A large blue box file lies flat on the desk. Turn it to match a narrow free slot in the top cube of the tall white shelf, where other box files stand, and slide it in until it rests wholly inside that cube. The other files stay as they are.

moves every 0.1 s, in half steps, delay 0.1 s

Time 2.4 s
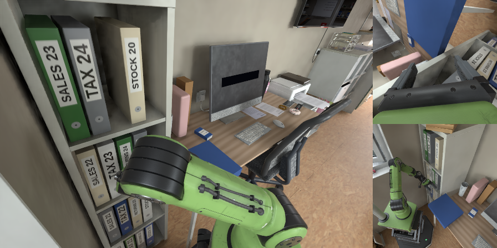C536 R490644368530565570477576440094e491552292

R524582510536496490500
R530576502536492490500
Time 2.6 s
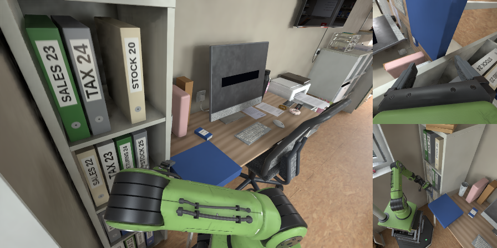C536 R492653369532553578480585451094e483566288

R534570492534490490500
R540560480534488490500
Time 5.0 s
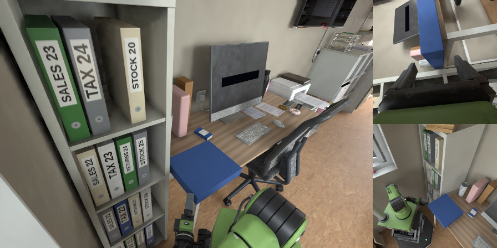C536 R514674353514500599500600500094e495629256

R506498530
R508498544
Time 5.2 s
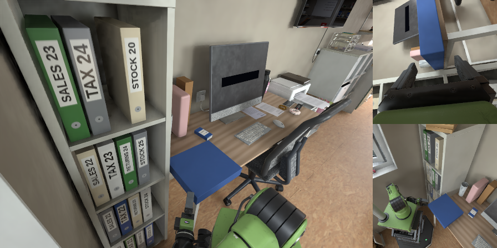C536 R515674355514500599500600500094e495629257

R510498552
R510498556500500502500e494524532
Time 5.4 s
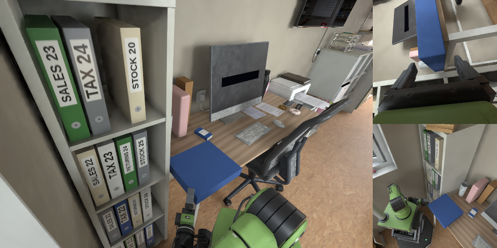C536 R516674360514500599500600500094e494631260

R510498556
R510498554500500500460
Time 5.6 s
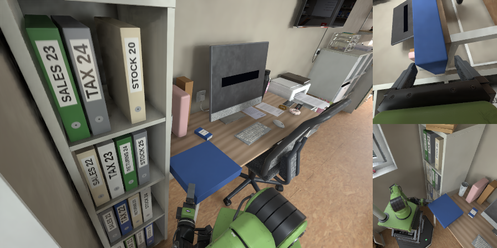C536 R516674366514500599500600500094e493634264

R508498542500500500460
R506498530500500500460
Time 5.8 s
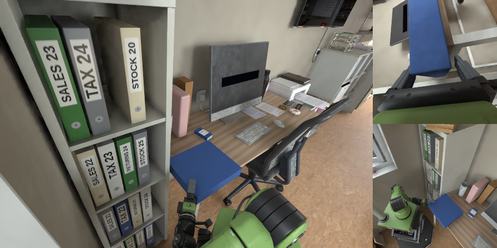C536 R517674372514499599500600501094e492636268

R506498516
R504498506500500500460
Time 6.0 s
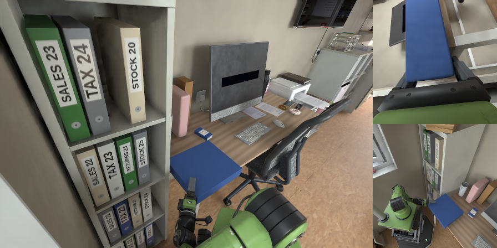C536 R518674374514499599500600501074e492637270

R502498502500500502460
R502498500500500502490
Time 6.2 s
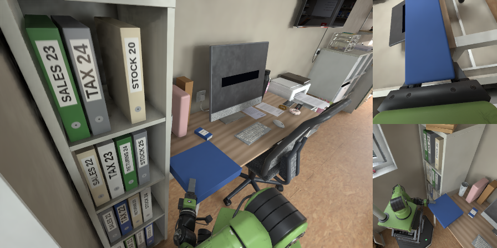C536 R518674375514500599500600500059e492638271

R502498500500500500490
R502496500500500500490
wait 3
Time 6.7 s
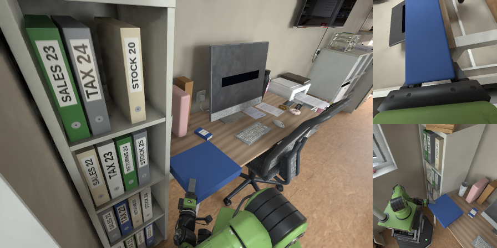C536 R518674375514500599500600500059e492638271

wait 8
R500490500
R500482500
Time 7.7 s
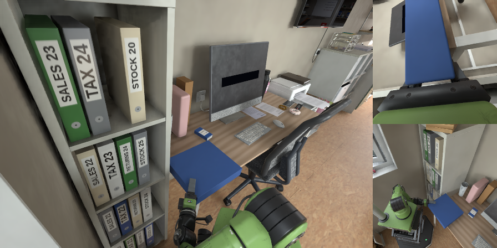C536 R518674375514500599500600500059e492637271

R502472502502500502500
R502462506504502502500
